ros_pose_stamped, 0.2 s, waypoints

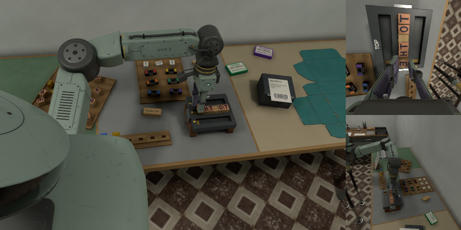R 572 -400 105, -14 -1 -99, -99 -6 14, 23. Base. Camera -33 -188 865, 59 -12 -80, -11 -99 7
pose: {position: {x: 0.5722, y: -0.4001, z: 0.1046}, orientation: {x: 0.728, y: -0.682, z: -0.050, w: 0.052}}
gripper: {position: 0.0230}
base: {forward: 0.0000, left: 0.0000, turn_left: 0.000}

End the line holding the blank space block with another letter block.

pose: {position: {x: 0.5723, y: -0.4007, z: 0.1008}, orientation: {x: 0.731, y: -0.678, z: -0.047, w: 0.050}}
gripper: {position: 0.0184}
base: {forward: -0.0003, left: 0.0003, turn_left: 0.000}
